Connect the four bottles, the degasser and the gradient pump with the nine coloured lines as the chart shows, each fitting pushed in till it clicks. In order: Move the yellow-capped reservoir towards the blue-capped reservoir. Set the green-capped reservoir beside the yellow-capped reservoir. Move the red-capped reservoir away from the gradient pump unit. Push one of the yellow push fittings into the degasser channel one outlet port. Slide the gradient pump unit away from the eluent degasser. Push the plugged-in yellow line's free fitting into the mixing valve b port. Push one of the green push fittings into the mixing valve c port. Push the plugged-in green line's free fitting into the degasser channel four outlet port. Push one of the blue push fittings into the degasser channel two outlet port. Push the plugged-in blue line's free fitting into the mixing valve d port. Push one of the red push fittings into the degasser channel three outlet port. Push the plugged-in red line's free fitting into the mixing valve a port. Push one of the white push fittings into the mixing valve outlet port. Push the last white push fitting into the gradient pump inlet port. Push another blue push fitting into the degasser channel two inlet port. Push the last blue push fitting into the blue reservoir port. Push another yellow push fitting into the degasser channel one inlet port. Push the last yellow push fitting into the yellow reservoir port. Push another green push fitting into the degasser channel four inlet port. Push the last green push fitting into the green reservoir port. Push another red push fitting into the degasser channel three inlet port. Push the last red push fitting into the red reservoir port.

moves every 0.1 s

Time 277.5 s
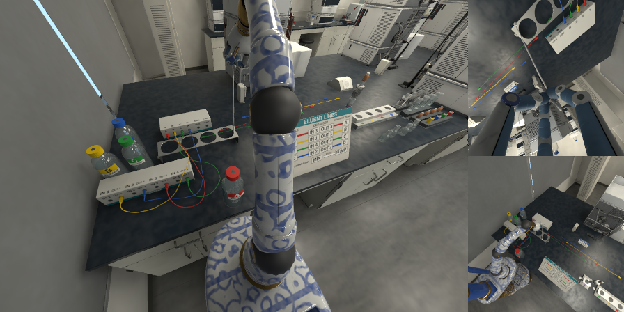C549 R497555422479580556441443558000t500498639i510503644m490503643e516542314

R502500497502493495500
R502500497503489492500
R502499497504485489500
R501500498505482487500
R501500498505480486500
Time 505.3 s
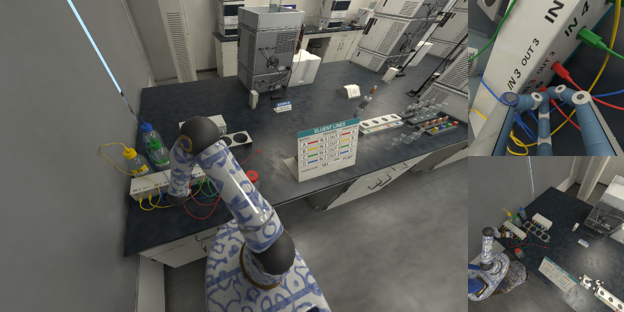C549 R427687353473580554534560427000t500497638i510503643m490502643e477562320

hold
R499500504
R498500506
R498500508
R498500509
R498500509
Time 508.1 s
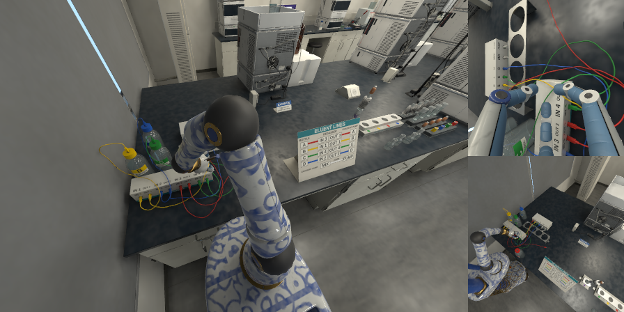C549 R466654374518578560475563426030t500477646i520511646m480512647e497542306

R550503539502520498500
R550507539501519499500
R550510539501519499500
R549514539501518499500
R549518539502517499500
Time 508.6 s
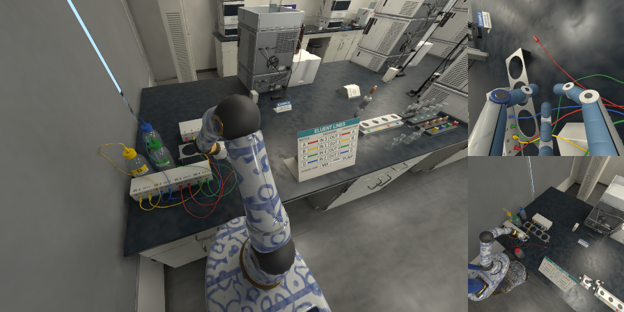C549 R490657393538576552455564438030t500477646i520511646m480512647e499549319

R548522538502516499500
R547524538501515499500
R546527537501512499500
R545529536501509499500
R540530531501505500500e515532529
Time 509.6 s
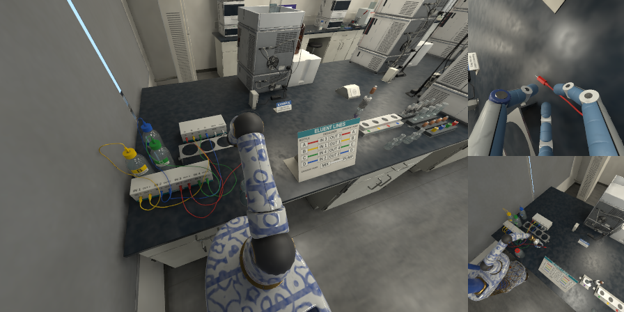C549 R531684424554575539440567456030t500477646i520511646m480512647e508576346

R502505502
hold
hold
hold
hold
R506500507
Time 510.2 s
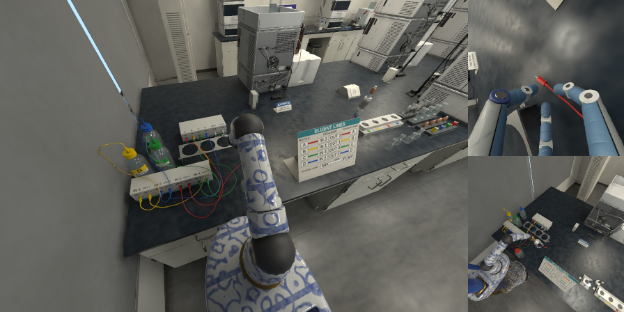C549 R531685424554575539440567456030t500477646i520511646m480512647e508577346

R513501514500498500500
R518505518500492500500
R518509518501488500500
R513513513501488500500
R507515507500491500500
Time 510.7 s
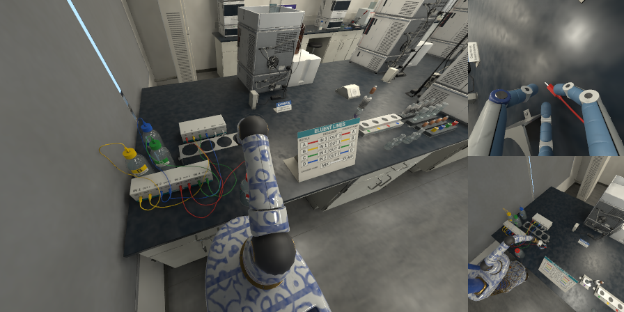C549 R538689433548574546446567448030t500477646i520511646m480512646e513581349

R503514502500495500500
R501511501501498500500
R500509500
R500506500
hold
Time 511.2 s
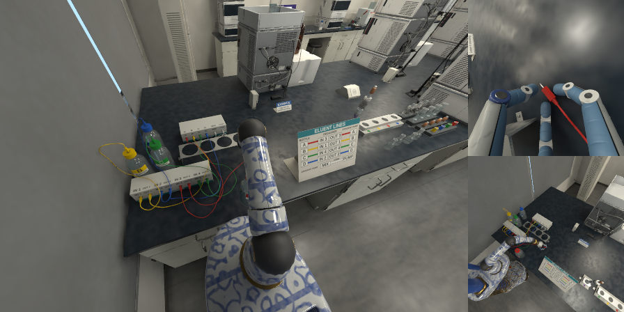C549 R539694433546574549449567446029t500477646i520511646m480511646e512585350

R500502500
hold
Rt500502500i499501500m501501500
Rt500508497i491496496m509496496
Rt500518492i478489488m521489488
R500501500t500526485i469483478m531483478
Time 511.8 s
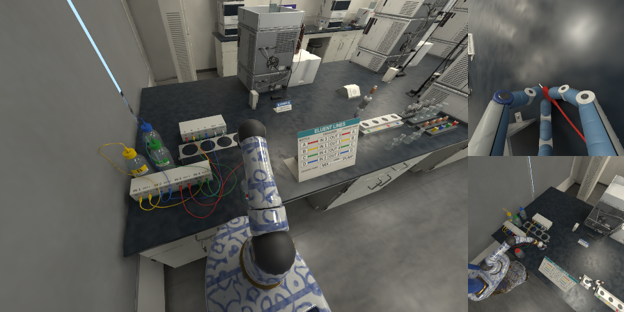C549 R539695433546574549449567446007t500489642i511504642m489504642e512585350

Rt500520489i476486483m524486483
Rt500507496i482493488m518493489
Rt500507497i479491486m521491486
R500500500t500510494i474489480m526489480
R500501500t500512492i473488478m527488478
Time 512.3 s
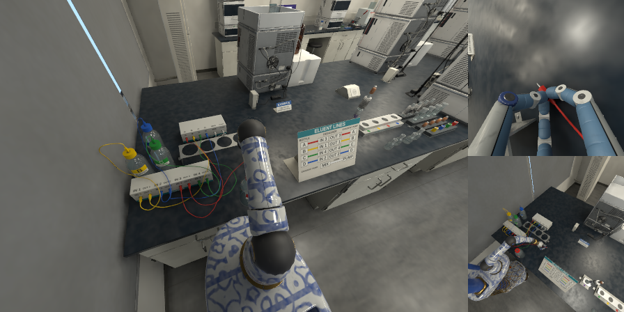C549 R539695433546574549449567446001t500495639i510502642m490502642e512586351

Ri472488477m528488477
hold
R500500500
R500501500
hold
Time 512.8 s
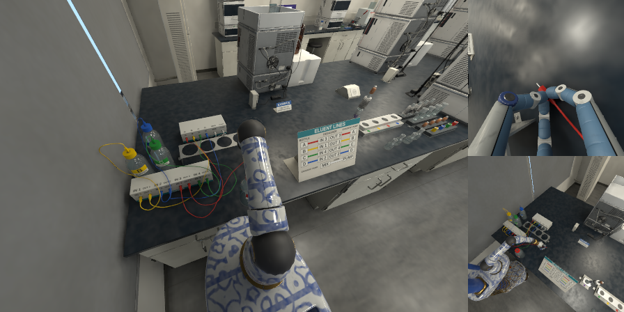C549 R539695433546574549449567446001t500495639i510502642m490502642e512586351

hold
R500500500
hold
hold
R499493499
R499484498
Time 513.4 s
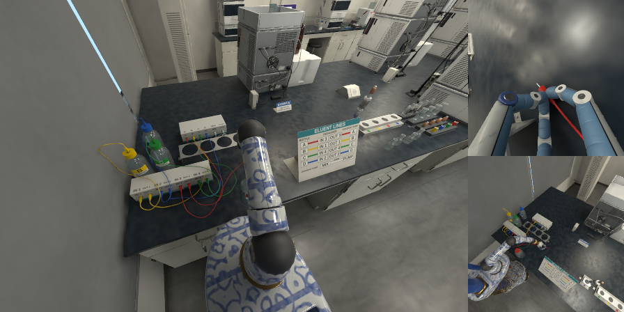C549 R539695433546574549449567446001t500496639i510502642m490502642e512585350

R498473496
R497465495
R496460493
R495457492
R493454489501501503500
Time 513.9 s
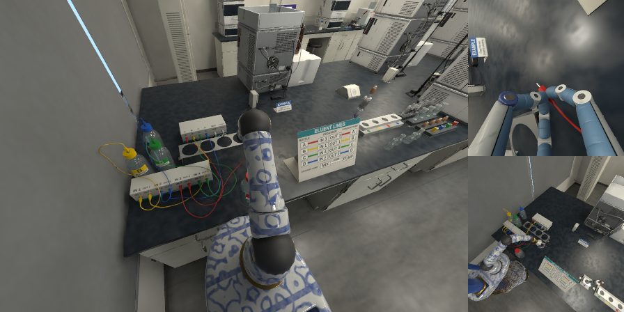C549 R537676430546574549449567446001t500496639i510502642m490502642e513571343

R491452486502501507500
R490447481502503513500
R487443477503504518500
R485441473503505522500
R484441470501506524500
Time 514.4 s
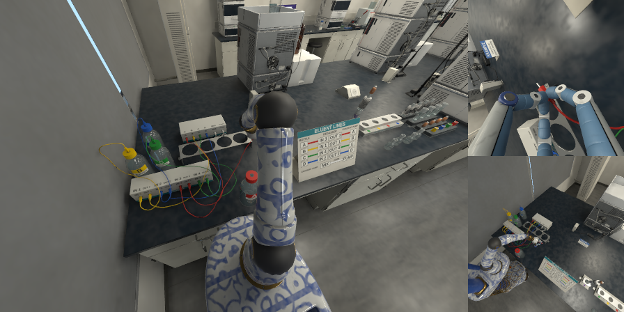C549 R530649420529581552431555453001t500496639i510502642m490502642e522548324

R483443468499507525500
R483447467498508525500
R483455467497507523500
R484464468496506522500
R485472468497505522500
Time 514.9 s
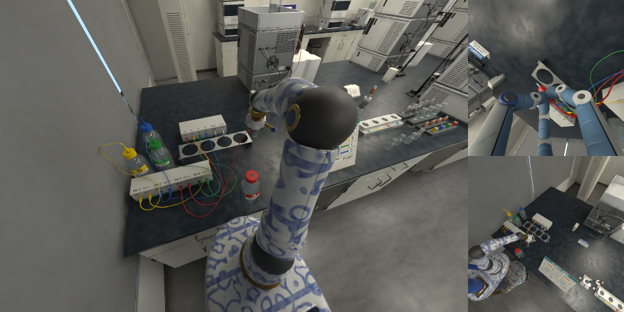C549 R521624403501588548409520464001t500496638i510502642m490502642e530535299

R487478467497505522500
R487482465495503523500
R487483465493501524500
R487484465490500526500
R488485464487499526500
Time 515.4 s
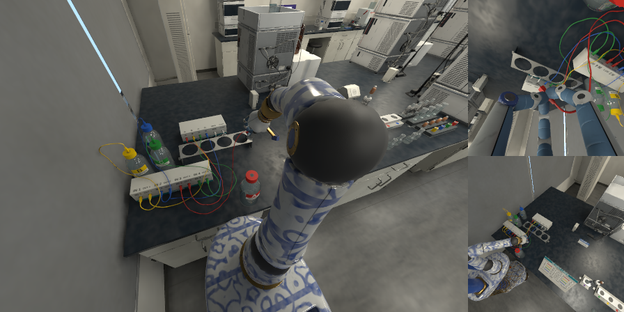C549 R513614384468586540407479470001t500496638i510502642m490502642e525531283

R491487466485498524500
R494490467483497521500
R499493470482496517500
R503496472482495514500
R507500475484496511500
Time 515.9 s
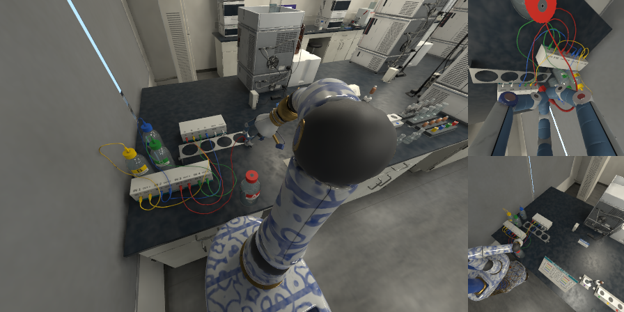C549 R510609366439578515421442478001t500496638i510502642m490502642e528531283

R509504477486496509500
R510508477487495507500
R511512478488494506500e523505511
R511515480490493505500
R511516482493493505500
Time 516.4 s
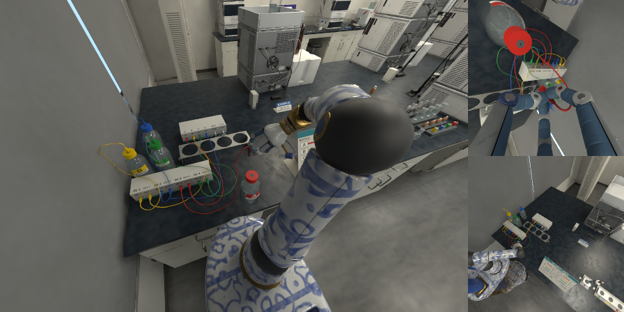C549 R515613354429570493431429485001t500496638i510502642m490502642e538533288

R509517485496493503500
R507518488498494502500
R505520491
R505522494500499500500
R504521496
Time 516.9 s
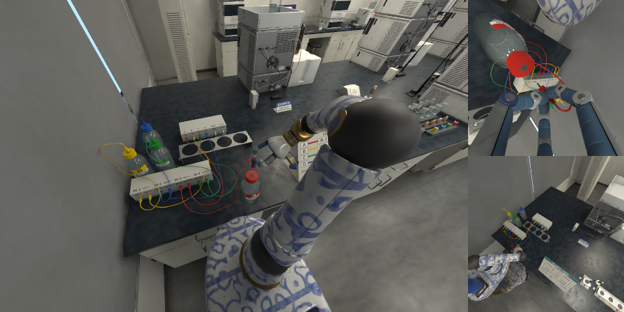C549 R518624348427567485435426483001t500496638i510502642m490502642e545536292

R502517497
R501509498
hold
R500500500
hold
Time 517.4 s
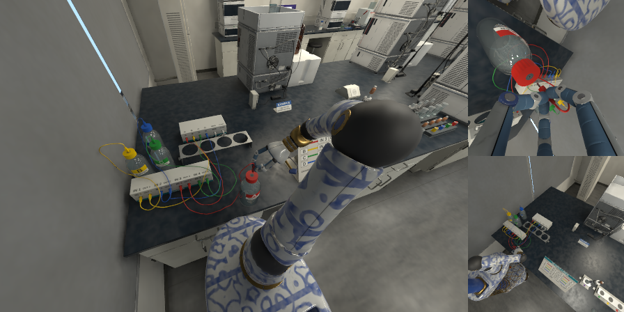C549 R519628347428567485435426483001t500496638i510502643m490502642e547537293

hold
hold
hold
hold
R502508501500500499500
R503515501
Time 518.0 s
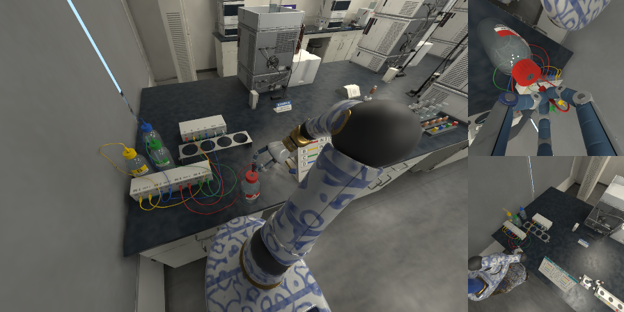C549 R519629347428568485434427483001t500496638i510502643m490502642e548537294

R501514502501500499500
R499508501
R498504501
R498503501
R499503500
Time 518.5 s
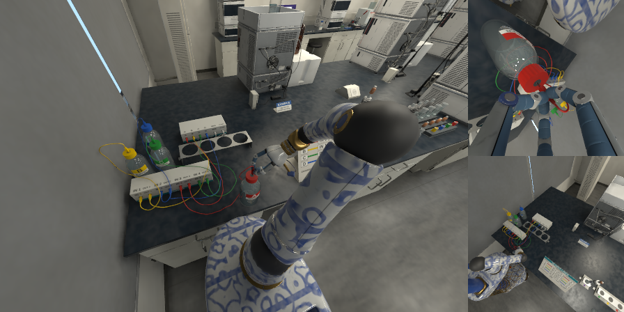C549 R519634348429568485434427482001t500496638i510502643m490502642e550539296

R500503499
R501502500
R501501500i472488476
hold
hold
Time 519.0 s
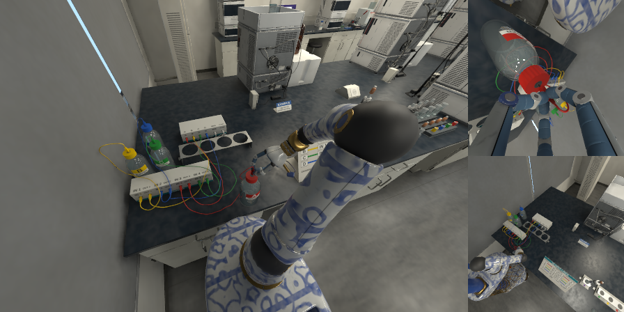C549 R519635347429568485434427482001t500496638i510502643m490502642e550539296

R500503500
R500506500
R501508500
R501508500
R500507500
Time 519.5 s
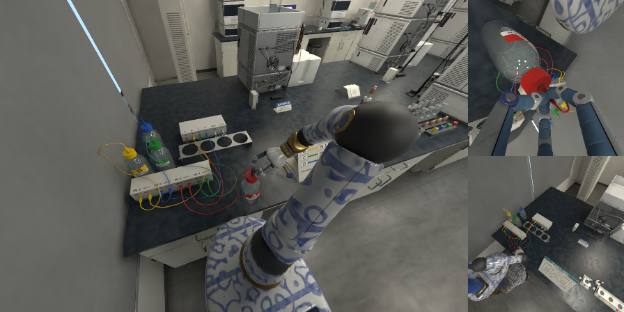C549 R519637348428568485434427482000t500497638i510503643m489503642e552540297

R500507500
R500505500
hold
hold
R500501500t500504497i477489482m523489482
R501500500500500500500t500501499i481491486m520491486
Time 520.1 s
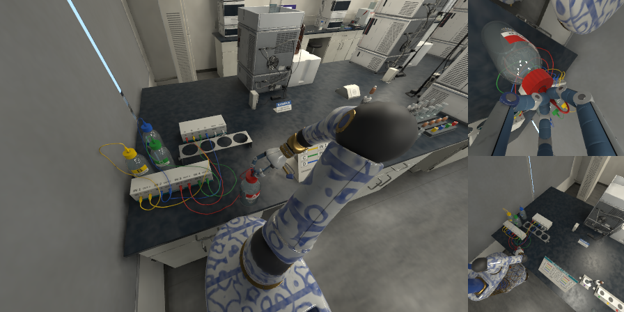C549 R519638348428568485434427482000t500498637i510503643m489503643e552540298

R502499500t500497502i487495491m514495491
R504499501t500487507i499502500m501503500
R509498502t500482509i508508504m492508504
R516496504t500483507i510509504m490509504
R523494505i510507503m491507503
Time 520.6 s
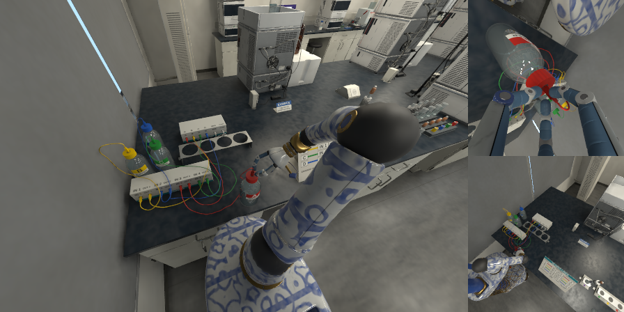C549 R523637348428568485434427482020t500481646i515509645m484508645e553541298

R527493506i505503502m496503502
R533491508t500495500i505503500m496503500
R537489508t500497500i502501500m498501500
R537482508t500493500i506503500m494503500
R535474507t500498500i502501500m498501500
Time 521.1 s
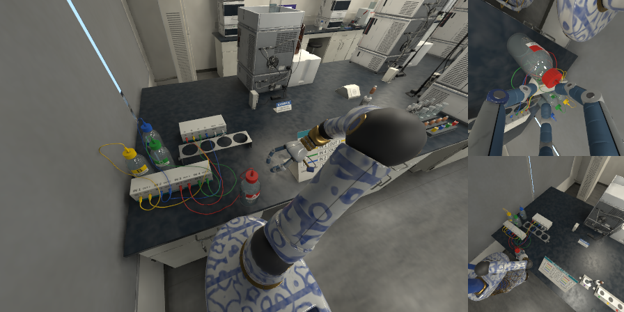C549 R540631352428568485434427482036t500474646i522513646m478513647e559543298

R529465505t500493500i506504500m494504500
R523460503t500498500i502501500m498501500
R516460501t500493500i507504500m493504500
R510464500t500498500i502501500m498501500
R505474499t500493500i506504500m493504500
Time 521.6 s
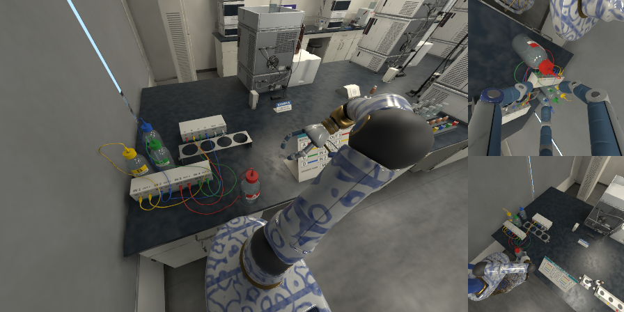C549 R552612354429569486434427482051t500467646i529517647m471517647e558542296

R503483499t500492500i507504500m493504500
R501492500
hold
hold
hold
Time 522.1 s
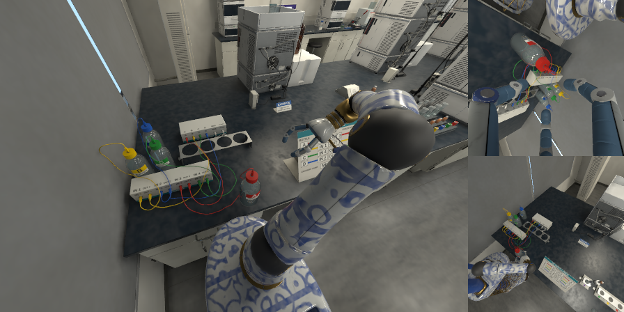C549 R553607354428568485434427482066t500459646i535521647m465520647e558542296

hold
hold
hold
hold
hold
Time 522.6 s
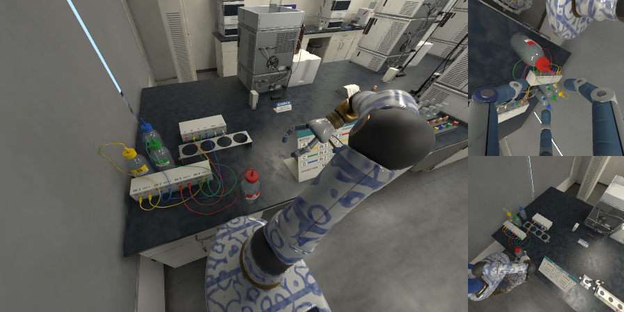C549 R553607354428568485434427482066t500459646i536521647m464521647e558542296

hold
hold
hold
hold
hold
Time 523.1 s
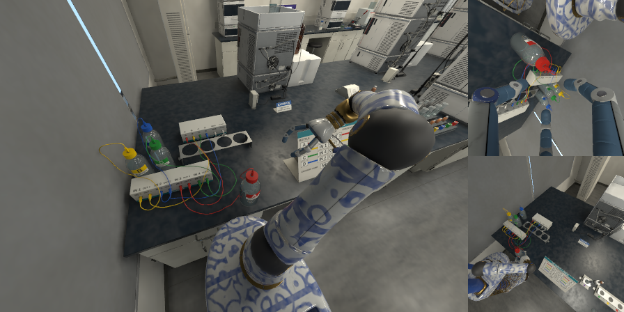C549 R553607354428568485434427482066t500459646i536521647m464521647e558542296

done
